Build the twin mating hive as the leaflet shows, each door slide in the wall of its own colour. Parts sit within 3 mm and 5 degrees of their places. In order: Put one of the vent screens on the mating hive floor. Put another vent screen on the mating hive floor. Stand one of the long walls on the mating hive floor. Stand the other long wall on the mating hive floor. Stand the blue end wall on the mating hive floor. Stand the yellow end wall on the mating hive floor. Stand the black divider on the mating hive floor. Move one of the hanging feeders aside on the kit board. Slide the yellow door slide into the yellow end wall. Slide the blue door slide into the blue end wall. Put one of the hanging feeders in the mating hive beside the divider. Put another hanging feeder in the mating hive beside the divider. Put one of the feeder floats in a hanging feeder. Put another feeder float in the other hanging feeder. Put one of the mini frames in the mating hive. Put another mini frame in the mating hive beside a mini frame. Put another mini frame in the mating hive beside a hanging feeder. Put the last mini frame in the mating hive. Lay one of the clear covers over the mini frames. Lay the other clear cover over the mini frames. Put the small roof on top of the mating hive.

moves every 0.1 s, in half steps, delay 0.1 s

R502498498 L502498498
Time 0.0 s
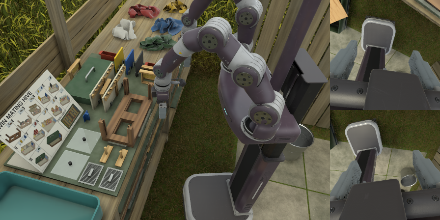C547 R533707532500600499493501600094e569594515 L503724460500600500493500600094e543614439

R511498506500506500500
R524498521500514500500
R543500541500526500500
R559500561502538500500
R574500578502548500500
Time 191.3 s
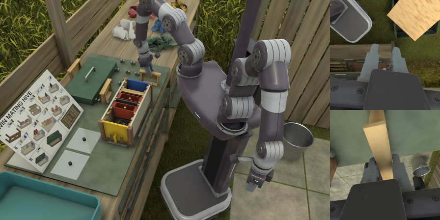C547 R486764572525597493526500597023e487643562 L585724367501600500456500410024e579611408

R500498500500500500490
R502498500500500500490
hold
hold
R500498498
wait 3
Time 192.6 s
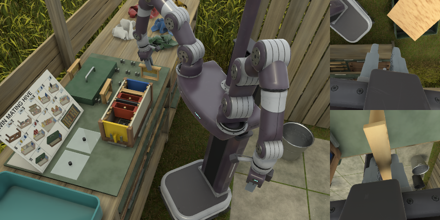C547 R486746572524597494526500597023e494630555 L585724367501600500456500410024e579611408

R479392443
R466408414
R458428392
R455442379
R453454376496502499500
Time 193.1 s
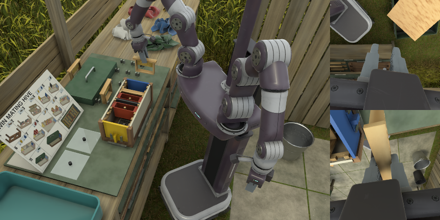C547 R477724549525597494526499597023e500615534 L585724367501600500456500410024e579611408

R456470381
R457482389
R469506420
R481524451
R492522478
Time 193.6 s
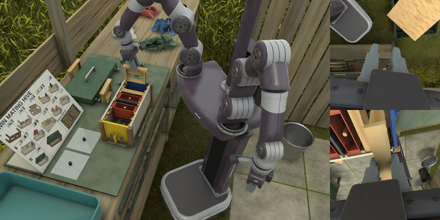C547 R468723526525596493526500596023e497615523 L585724367501600500456500410024e579611408

R497508493
hold
hold
R502516500
R500532500
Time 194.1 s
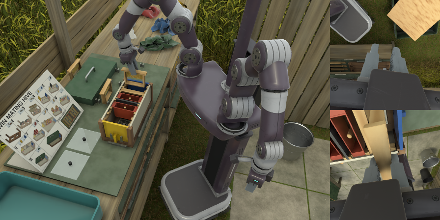C547 R468725525525597492527501596023e495616523 L585724367501600500456500410024e579611408

R500540500500502500500
R500540500
R502542500
R502546500497500504500
R500550500495500505500
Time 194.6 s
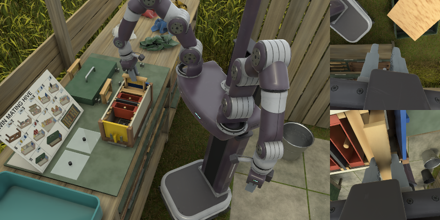C547 R468736525525597491527502596023e487622524 L585724367501600500456500410024e579611408

R500552500493500507500
R498546500493500507500
R500536500493500505500
R500522500
R502512500
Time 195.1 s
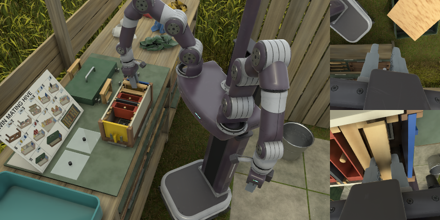C547 R467747525521597486527508596023e481629527 L585724367501600500456500410024e579611408

R504506499
R504504499
R502506498498500498500
R502508500499500496500
R499506504
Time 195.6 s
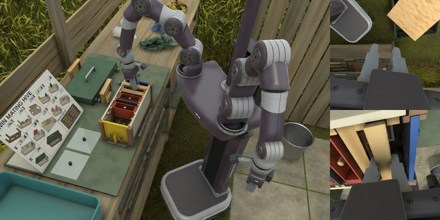C547 R468750524522596485527508596023e480631528 L585724367501600500456500410024e579611408

R501502506
R501502504504500499500
R502506502509500498500
R502508500509500498500
R500508500509500498500
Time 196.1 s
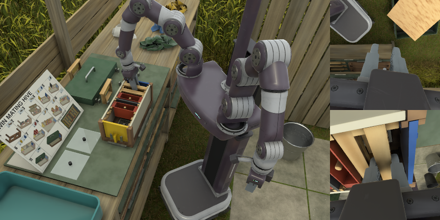C547 R468751525524596490528503596023e478632527 L585724367501600500456500410024e579611408

R500506502506500499500
hold
R502500500
hold
R502500500500500500510
R502500500500500500506
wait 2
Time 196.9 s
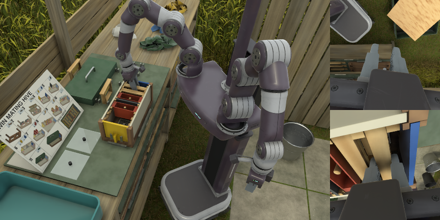C547 R468752525525597492528501596023e477633526 L585724367501600500456500410024e579611408

hold
hold
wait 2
R502476500
R500454502500502500500
R493444503500508502500
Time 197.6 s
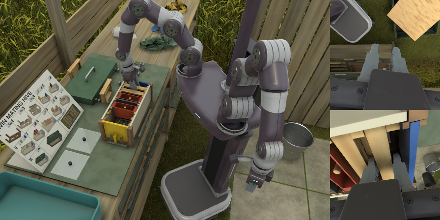C547 R468749525525597492528501596029e480630525 L584724367501600500456500410024e579611408

R485452505502516502500
R465462509503534505500
R446474514503550507515
R433488519504562509500
R424498522508568510500
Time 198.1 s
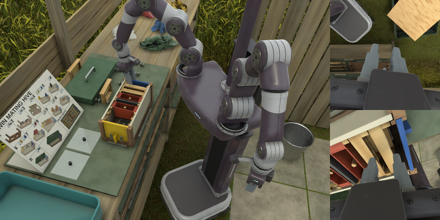C547 R459739527518598488554501584044e484626527 L585724367501600500456500410024e579611408

R422502523510572510500
R424502526510572510500
R422502525511574508500
R424504526513572507500
R425514526513572505500
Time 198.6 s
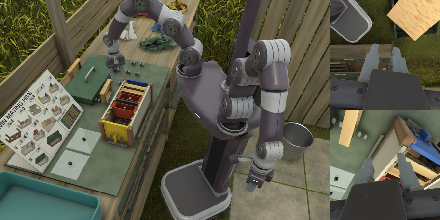C547 R438740534504599490594500533044e478631529 L585724367501600500456500410024e579611408

R430526525514570503500
R443548519512558502500
R456564516508544502500
R476564509506524501500
R491554504504512501500
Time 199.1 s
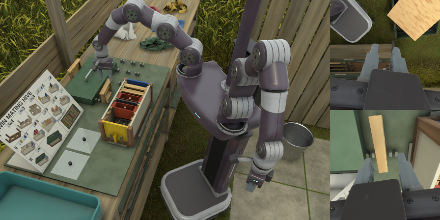C547 R423750539501600499598499482044e468645530 L584724367501600500456500410024e579611408

R500532500
hold
hold
hold
hold
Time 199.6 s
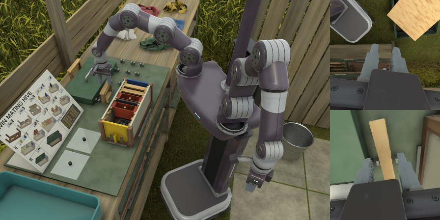C547 R422756539500600500598500479044e466648530 L585724367501600500456500410024e579611408

hold
R502518500
R502534500
R502538500
R500530500
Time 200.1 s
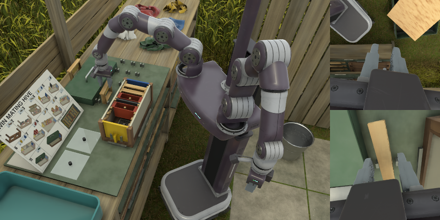C547 R422762539501600500598499479044e465652531 L585724367501600500456500410024e579611408

R500516500500500502500
hold
R504498501
hold
R502498500
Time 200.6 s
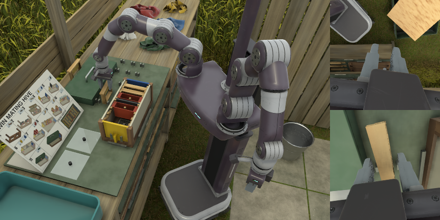C547 R422764539500600500598500479044e464654531 L585724367501600500456500410024e579611408

R500498500500500500460
R500498500500500500460
R502498500500500500467
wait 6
R502496498
hold
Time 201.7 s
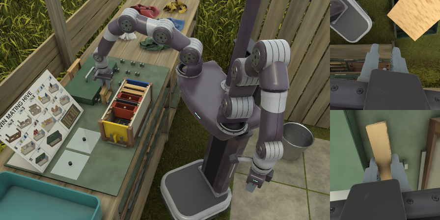C547 R422764539500600500598500479023e464654531 L584724367501600500456500410024e579611408

R502498500
hold
R502494500
R502470500
R502440500
R504406499
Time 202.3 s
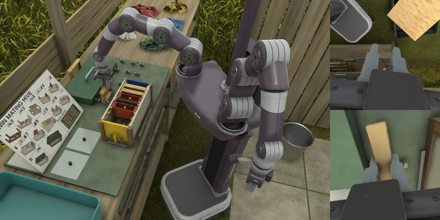C547 R422761539500600500598500479023e466650530 L584724367501600500456500410024e579611408

R505380497500498500500
R511370484500490500500
R519376467500478498500
R533398439500458498500
R544424413498440498500
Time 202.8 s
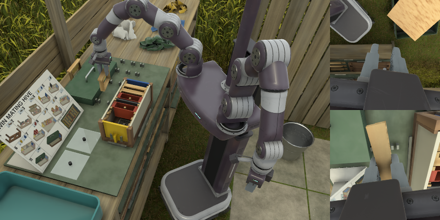C547 R425731534499600500600501491023e479629524 L585724367501600500456500410024e579611408

R554450394498428498500
R560468383500420498500
R561478380500418498500
R564480376498414498500e538468444 Le500500502
R561482380498418498500
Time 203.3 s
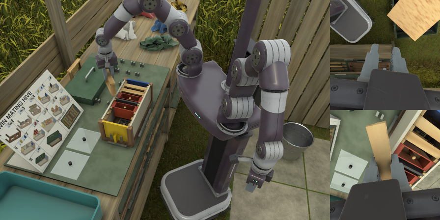C547 R439721506499600501584500555023e492618510 L585724367501600500456500410024e579611408

R560484383498418498500
R553498398498428498500
R546510413498440498500
R530526441498460498500
R517534467498476498500
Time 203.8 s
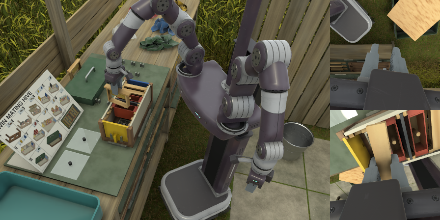C547 R452720479499600501535499594023e497616499 L585724367501600500456500410024e579611408

R509526485498488500500
R503510496
R502500502
hold
hold
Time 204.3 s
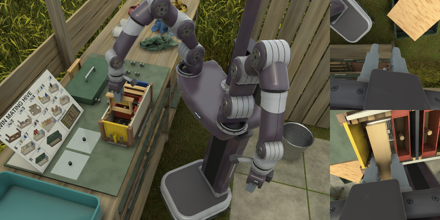C547 R454724476500600500528500596023e496618497 L585724367501600500456500410024e579611408

hold
R500500502
hold
hold
hold
R499514504e496514501 Le498508510
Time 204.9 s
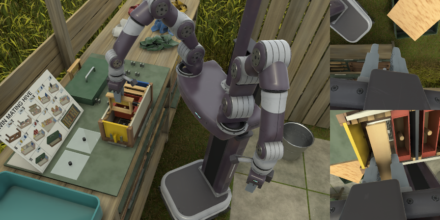C547 R453725476500600500528500596023e496618497 L585724367501600500456500410024e579611408

R499530506498500500500
R499540504
R498540502
R500544502
R502546502498500502500
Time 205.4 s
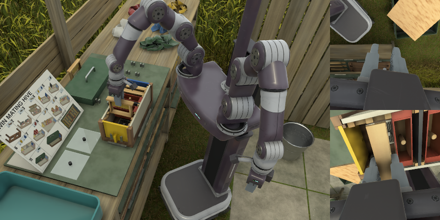C547 R453734477500600499528500596023e491624495 L585724367501600500456500410024e579612410

R500550500493500505500
R500552500491500506500
R500546500491500506500
R500536502493500505500
R502522502
